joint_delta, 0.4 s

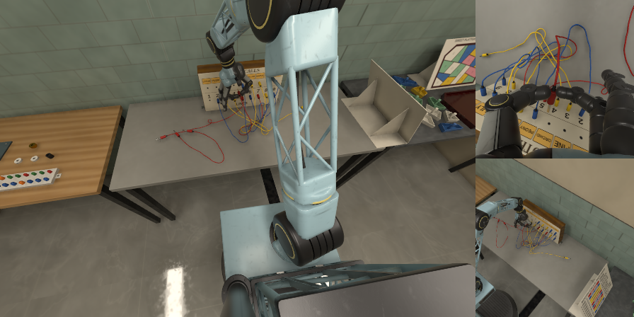R joints -14 29 -1 96 -18 59 -79, 730 80 209, 2 -28 -96, -20 94 -27, 7, tips 0 -19 157, 30 95 176, 0 12 159, -30 94 176. Torso joints 494. Base. Camera 8 194 781, 52 -8 -85, -14 -99 0

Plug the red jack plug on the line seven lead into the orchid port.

R514571514433469469427493t500511494i500501500m500482489r500500500 B500500500
